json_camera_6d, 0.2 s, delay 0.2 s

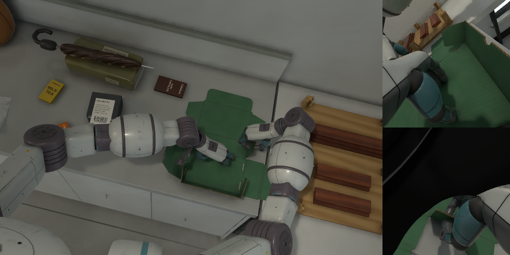R 240 80 1439, -12 52 85, -96 -28 3, 0, tips 24 43 133, 28 67 135, 9 55 93. L 80 124 1412, -6 30 95, -98 -18 0, 71, tips 21 -14 153, 29 -106 154, 6 -105 154. Base. Camera 1342, 9 -42 -90
{"right": {"position": [0.240, 0.080, 1.439], "rotation": [-0.250, 0.809, -0.532, -0.961, -0.275, 0.034], "gripper": 0.000, "thumb": [0.024, 0.043, 0.133], "index": [0.028, 0.067, 0.135], "middle": [0.009, 0.055, 0.093]}, "left": {"position": [0.080, 0.124, 1.412], "rotation": [-0.174, 0.935, -0.309, -0.983, -0.185, -0.005], "gripper": 0.071, "thumb": [0.021, -0.014, 0.153], "index": [0.029, -0.106, 0.154], "middle": [0.006, -0.105, 0.154]}, "base": [0.000, 0.000, 0.000]}

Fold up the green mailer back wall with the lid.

{"right": {"position": [0.240, 0.081, 1.440], "rotation": [-0.250, 0.813, -0.525, -0.961, -0.276, 0.031], "gripper": 0.000, "thumb": [0.027, 0.063, 0.123], "index": [0.032, 0.050, 0.123], "middle": [0.009, 0.055, 0.087]}, "left": {"position": [0.074, 0.130, 1.427], "rotation": [-0.180, 0.933, -0.311, -0.981, -0.193, -0.011], "gripper": 0.073, "thumb": [0.022, -0.011, 0.153], "index": [0.030, -0.105, 0.154], "middle": [0.006, -0.105, 0.154]}, "base": [0.000, 0.000, 0.000]}
